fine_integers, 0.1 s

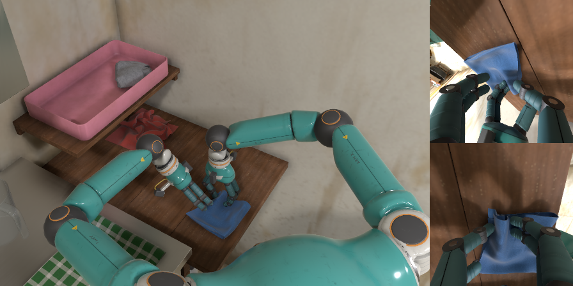R 511 -7 837, -6 -4 -100, -73 -69 7, 26, tips 0 -20 144, 12 22 145, -12 23 145. L 485 56 879, -23 -55 -80, 94 8 -32, 40, tips 0 29 146, 12 -28 147, -12 -28 147. Base. Camera -289 255 1848, 70 -21 -68, -27 -96 2
51098,-734,83682,28327,-12216,-563,2598,0,-2044,14363,1151,2241,14485,-1152,2287,14524,48511,5585,87932,18101,21588,-8845,4026,0,2938,14563,1152,-2801,14654,-1151,-2794,14663,0,0,0

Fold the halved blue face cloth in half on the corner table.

51094,-752,83381,28349,-12215,-574,2325,0,-2044,14463,1152,2041,14585,-1152,2088,14624,48555,5598,87917,18100,21590,-8849,4045,0,2886,14494,1152,-2778,14706,-1152,-2769,14717,8,-5,1
